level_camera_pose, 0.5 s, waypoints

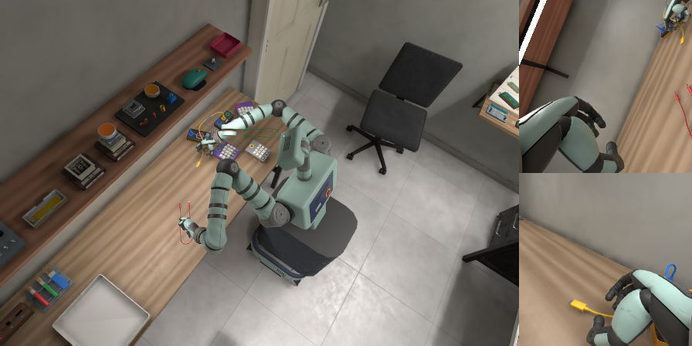R -127 1495 867, -19 81 -55, -95 -1 31, 15, tips 14 20 91, 14 59 91, 5 37 62. L -161 1292 392, -45 89 1, 62 33 -71, 14, tips 14 -21 90, 14 -58 91, 5 -36 62. Base. Camera 1533, 10 88 46, 99 -12 0
R468874467481581445405499531015t500500500i500500500m500500500 L460823348455589501562533429014t500500500i500500500m500500500 B500500500

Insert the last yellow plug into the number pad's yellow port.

R467875465481581445405499531013t500503500i500497500 L460823348455589502562533429014
